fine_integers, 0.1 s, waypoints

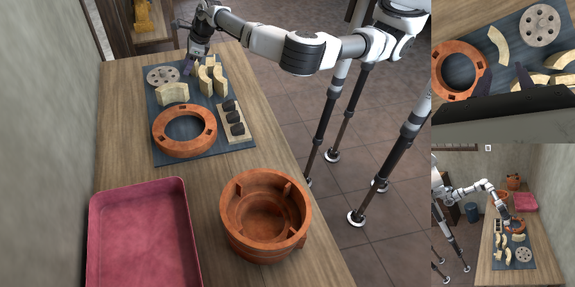R 604 -509 168, 29 -31 -90, -67 -74 5, 47. Base. Camera 1158 250 834, -43 -49 -76, -71 70 -5
60425,-50852,16845,27020,-10154,5750,4731,0,0,0

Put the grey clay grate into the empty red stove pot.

60600,-56430,15122,26639,-10469,6431,4821,32,7,2
